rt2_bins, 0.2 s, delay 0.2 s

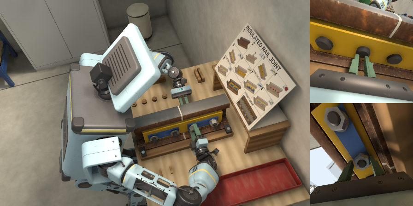R 468 -66 105, 0 100 0, -26 0 -96, 48. L 470 76 97, 1 -91 -42, -100 -2 1, 16. Base. Camera 251 -766 1316, 4 61 -79, 97 -22 -12

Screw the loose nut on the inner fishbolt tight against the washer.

0 128 128 127 129 42 128 143 128 128 128 128 128 128 219 128 128 128
